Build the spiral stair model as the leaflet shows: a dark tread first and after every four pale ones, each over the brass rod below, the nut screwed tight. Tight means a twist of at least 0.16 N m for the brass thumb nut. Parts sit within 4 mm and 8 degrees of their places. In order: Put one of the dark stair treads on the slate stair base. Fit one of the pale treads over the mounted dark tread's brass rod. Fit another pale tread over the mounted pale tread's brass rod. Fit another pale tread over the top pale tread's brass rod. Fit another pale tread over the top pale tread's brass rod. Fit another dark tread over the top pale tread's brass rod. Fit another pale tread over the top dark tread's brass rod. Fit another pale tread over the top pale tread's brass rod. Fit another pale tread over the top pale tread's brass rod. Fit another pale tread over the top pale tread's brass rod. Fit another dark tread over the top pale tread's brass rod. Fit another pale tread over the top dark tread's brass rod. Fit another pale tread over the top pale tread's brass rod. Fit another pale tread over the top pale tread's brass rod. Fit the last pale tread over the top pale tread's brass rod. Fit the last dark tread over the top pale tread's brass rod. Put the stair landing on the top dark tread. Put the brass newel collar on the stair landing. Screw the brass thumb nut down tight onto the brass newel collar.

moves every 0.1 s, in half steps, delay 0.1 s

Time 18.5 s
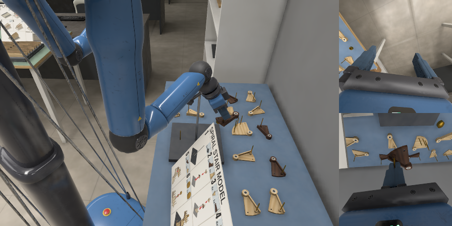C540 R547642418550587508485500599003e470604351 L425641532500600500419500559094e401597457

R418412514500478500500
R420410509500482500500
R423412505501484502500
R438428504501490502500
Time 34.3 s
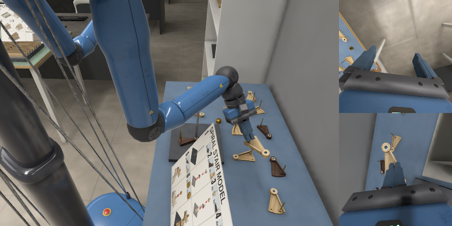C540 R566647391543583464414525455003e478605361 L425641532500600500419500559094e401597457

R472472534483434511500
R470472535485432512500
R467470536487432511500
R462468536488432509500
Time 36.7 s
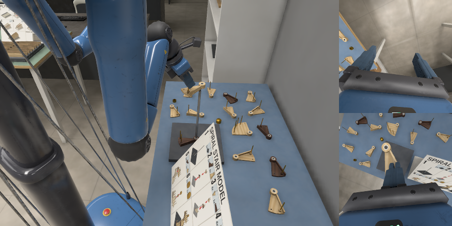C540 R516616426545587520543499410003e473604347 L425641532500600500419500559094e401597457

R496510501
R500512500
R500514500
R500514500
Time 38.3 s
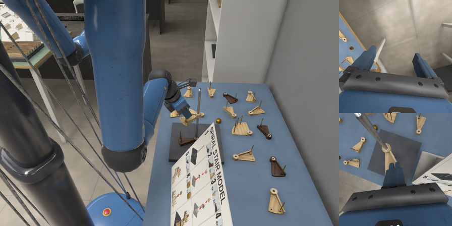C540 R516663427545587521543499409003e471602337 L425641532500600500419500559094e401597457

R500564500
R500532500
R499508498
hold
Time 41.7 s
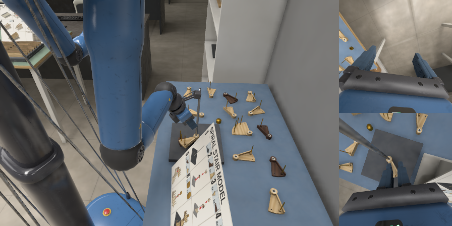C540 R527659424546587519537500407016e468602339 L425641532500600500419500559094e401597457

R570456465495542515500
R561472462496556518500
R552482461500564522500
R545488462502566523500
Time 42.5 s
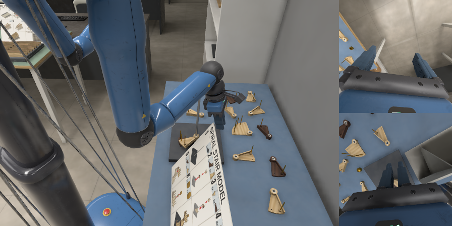C540 R548652408520598495452506412016e476605359 L425641532500600500419500559094e401597457

R536502465518564519500
R535504463520564518500
R537506463521564516500
R537508463523562515500
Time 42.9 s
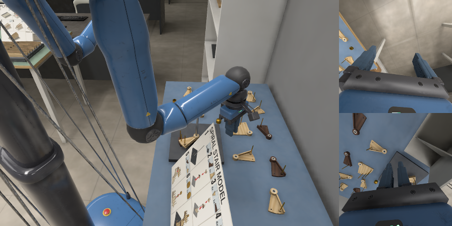C540 R556653400505600505415507447016e482605362 L425641532500600500419500559094e401597457

R537510461524562512500
R538512458525562510500
R541514455524562508500
R543516454524562506500
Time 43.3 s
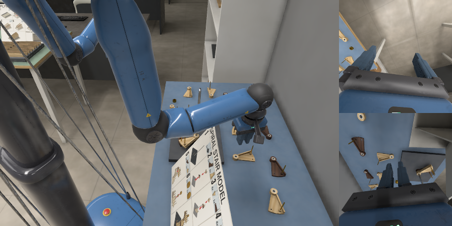C540 R566657389504597525400504501016e485605361 L425641532500600500419500559094e401597457

R542520452524562502500
R542524448523562500500
R545528443522560496500
R549530437521558492500
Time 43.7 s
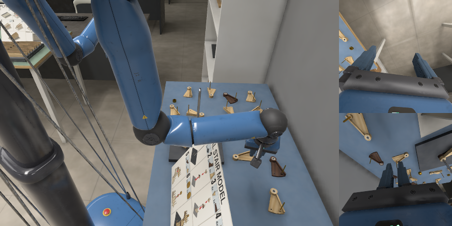C540 R575662379517592536409500541016e485605359 L425641532500600500419500559094e401597457

R551538430516550492500
R551546421510538492500
R550554417506524493500
R549562413500510496500
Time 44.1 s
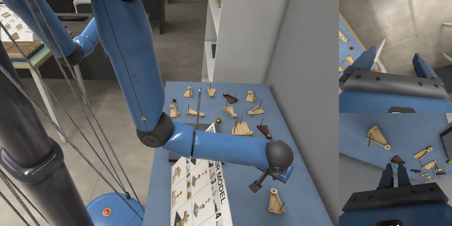C540 R586672362532587538426499567016e491604356 L425641532500600500419500559094e401597457

R541562427
R529554451
R517536472
R507514491
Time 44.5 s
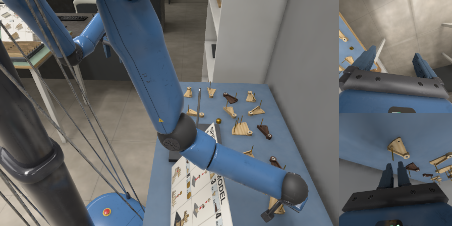C540 R593684350533587537426499567016e503600351 L425641532500600500419500559094e401597457

hold
hold
hold
R504514505
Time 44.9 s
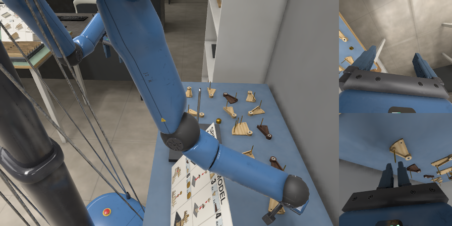C540 R593684350534587536426500567016e504600351 L425641532500600500419500559094e401597457

R510530509
R514544514
R517550517
R514540514
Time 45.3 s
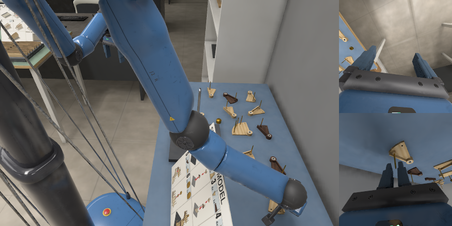C540 R596693353533587537426500567016e513597349 L425641532500600500419500559094e401597457

R507524506
R501510502
hold
hold
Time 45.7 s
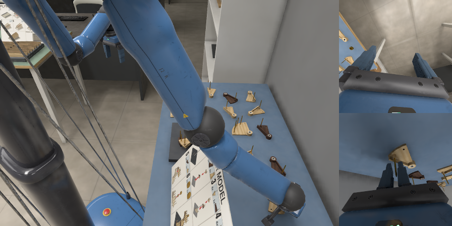C540 R597696354534587537426500567016e517595348 L425641532500600500419500559094e401597457

hold
R500500500502500499484
hold
R500500500500500500500
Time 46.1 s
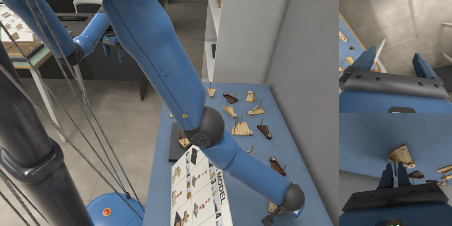C540 R597696354534586537426500567016e517595348 L425641532500600500419500559094e401597457

hold
hold
hold
R500496500
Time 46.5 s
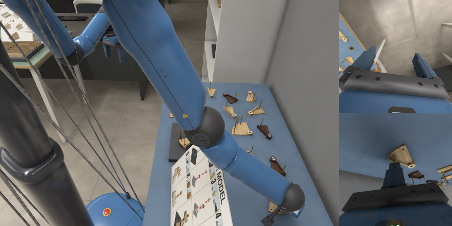C540 R597696354534587537426500567003e517595348 L425641532500600500419500559094e401597457

R500476500
R501452502
R501430515500502500500
R500414530
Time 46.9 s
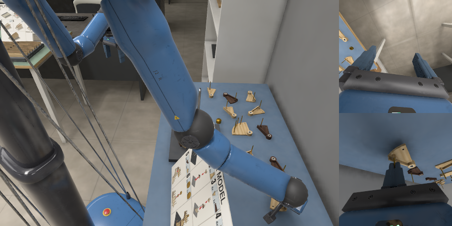C540 R597687355534587537427500568003e508599351 L425641532500600500419500559094e401597457

R499410548501504502500
R494412564501508502500
R488416575500512504500
R478420579500512506500
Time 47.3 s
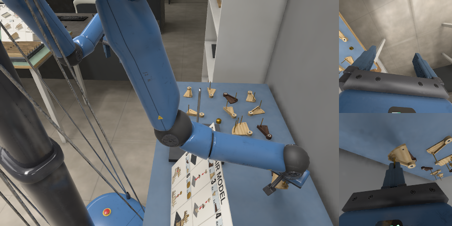C540 R596667368534588534431499572003e497603357 L425641532500600500419500559094e401597457

R468424580500512506500
R459428579498512507500
R449430575498512505500
R441432571499512503500
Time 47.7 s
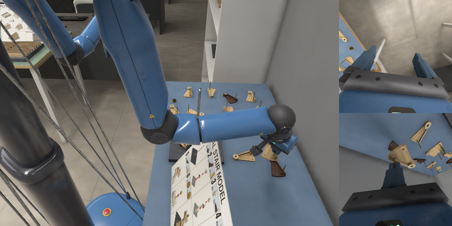C540 R587651385534590529438498579003e488604360 L425641532500600500419500559094e401597457

R436436569499512503500
R430438565498512501500
R424440559499512498500
R418442554502512495500
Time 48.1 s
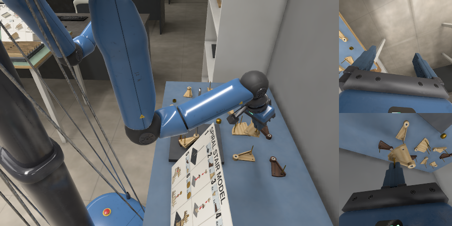C540 R571637399537590524446500584003e477605359 L425641532500600500419500559094e401597457

R414446549502512495500
R408448545502510495500
R406450540502510495500
R404452534503510497500
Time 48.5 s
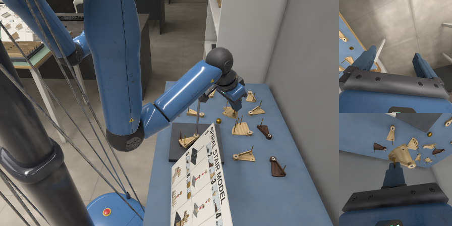C540 R551625409543588521454501589003e467604352 L425641532500600500419500559094e401597457

R401454531503510497500
R397458528502508499500
R412468520501506502500
R437478513501502502500
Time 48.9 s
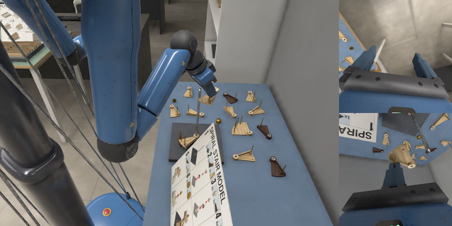C540 R530616415546587519460501592003e467603343 L425641532500600500419500559094e401597457

R465488509
R487498505
hold
R500500500
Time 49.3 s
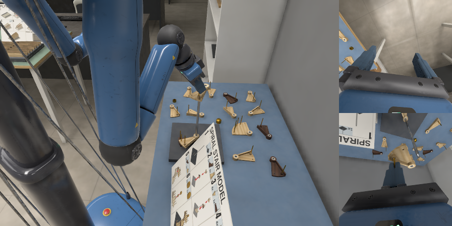C540 R526615416545587520460500592003e468603342 L425641532500600500419500559094e401597457

hold
R492500507
R484500519499502498500
R481502524
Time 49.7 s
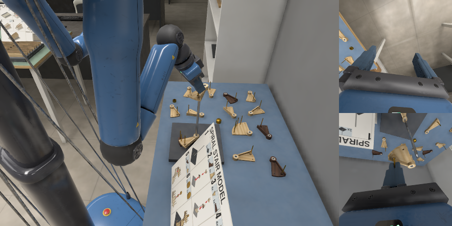C540 R524615418546587519461501592003e470603343 L425641532500600500419500559094e401597457

R483506523502502499500
R487508518
R493508509
R497510503
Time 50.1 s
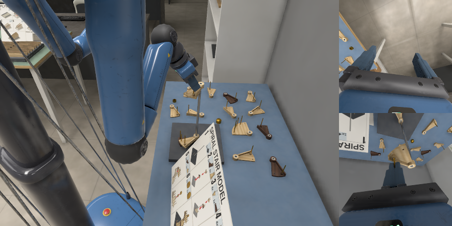C540 R521616422547586519462500592003e471604344 L425641532500600500419500559094e401597457

R500512500
R500512500
R500514500
R500510500
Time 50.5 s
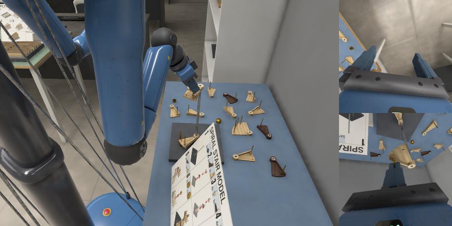C540 R521619422546586519461500592003e471603342 L425641532500600500419500559094e401597457

hold
hold
R500516500
R500538500
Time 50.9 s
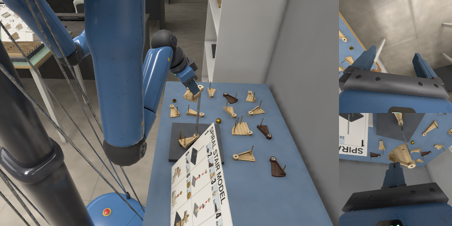C540 R521621422546586519461500592003e471603341 L425641532500600500419500559094e401597457

R500566500
R497594499
R498608501
R500612500
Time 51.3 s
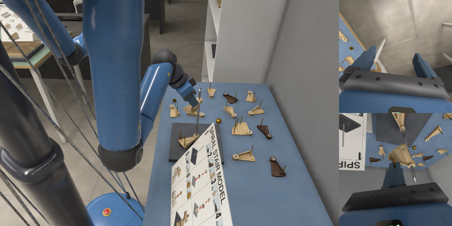C540 R521641422547586519462500592003e469602336 L425641532500600500419500559094e401597457

R499614498500500500500
R499610498
R498586501
R498558501
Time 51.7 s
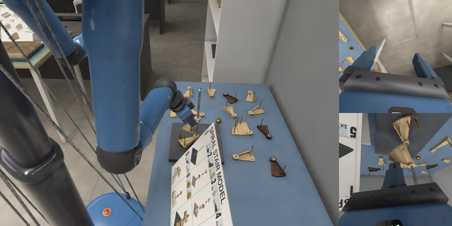C540 R521664422547586519462500592003e469602336 L425641532500600500419500559094e401597457

R499528498
hold
hold
hold
R500508500
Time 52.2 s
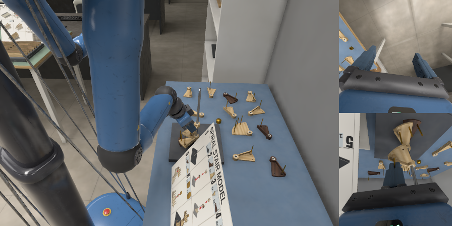C540 R521667422547586519462500592003e469602336 L425641532500600500419500559094e401597457

R500514500500498500500
R500516500
R500520500
R500530500
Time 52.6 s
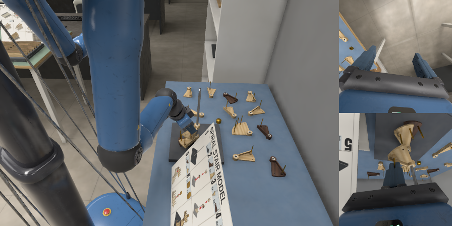C540 R521671422547586520461500592003e469602337 L425641532500600500419500559094e401597457

R500540500
R500542500500502500500
R500540500
R500530500
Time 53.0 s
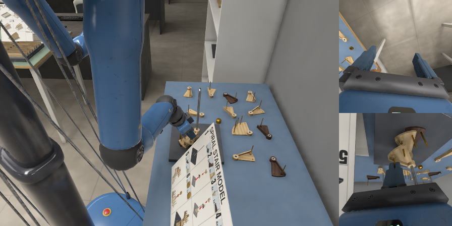C540 R521681422547586519462500592003e470603340 L425641532500600500419500559094e401597457

R500516500
R498506501
hold
R500502500
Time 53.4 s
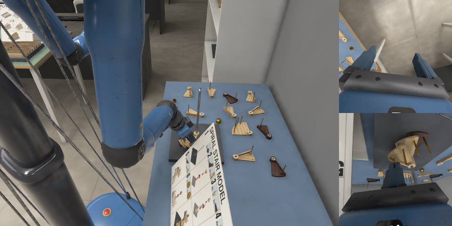C540 R521683422547586519462500592003e470603340 L425641532500600500419500559094e401597457

hold
R500500500
hold
hold
hold
R500500500500500500513
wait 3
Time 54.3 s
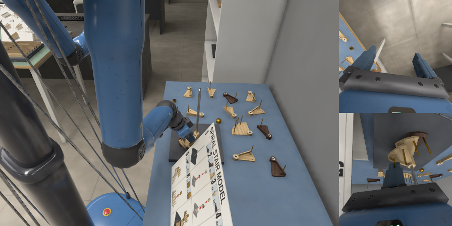C540 R521683422547586519462500592003e470603340 L425641532500600500419500559094e401597457

hold
hold
R500498500
R500482500
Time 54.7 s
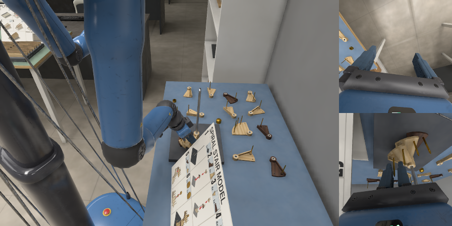C540 R521683422547586519462500592016e470603340 L425641532500600500419500559094e401597457

R499462498
R499440498
R501422497500504500500
R507408495500514500500
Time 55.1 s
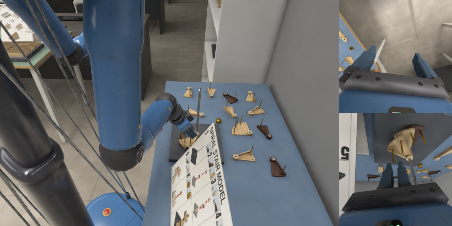C540 R521670422547586519463500593016e469602337 L425641532500600500419500559094e401597457

R514396491500528500500
R526394484499538498500
R536398476501546497500
R545410466502552499500
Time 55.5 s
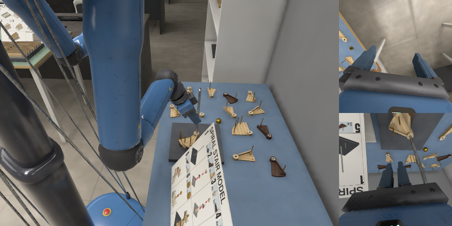C540 R526647418551586507488499599016e469603339 L425641532500600500419500559094e401597457

R553422459502554499500
R558436450501556497500
R559448441501560497500
R561462434501560497500
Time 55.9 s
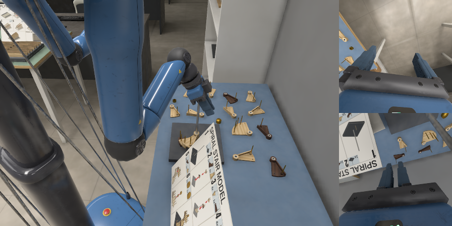C540 R538633407550586487531497595016e470604349 L425641532500600500419500559094e401597457

R561474430499560498500
R561486424500560500500
R560496420500558500500
R558506416498556501500
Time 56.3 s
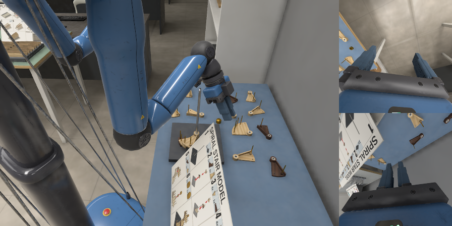C540 R551629391539586468568496573016e475605357 L425641532500600500419500559094e401597457

R556514415498554501500
R555522413498552501500
R552530410499550503500
R547536410499548503500
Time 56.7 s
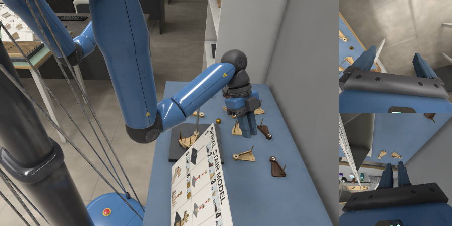C540 R563634372522587455591498541016e483605362 L425641532500600500419500559094e401597457

R547542408498546501500
R545546408498542501500
R543550409500538500500
R542556407500536500500
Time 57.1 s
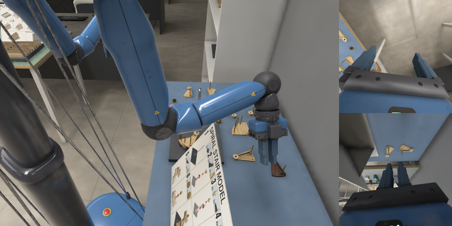C540 R573644352505587450600500510016e493603363 L425641532500600500419500559094e401597457

R540560406500532500500
R538564407499522498500
R536566408499514498500
R534568408
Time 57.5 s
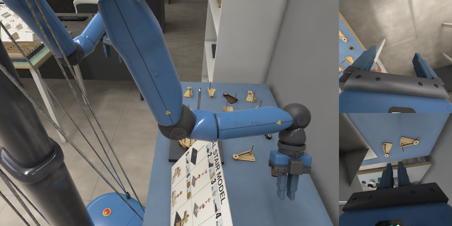C540 R581658332495587450600500491016e504601360 L425641532500600500419500559094e401597457

R532570409
R525560424
R516544445
R508526469
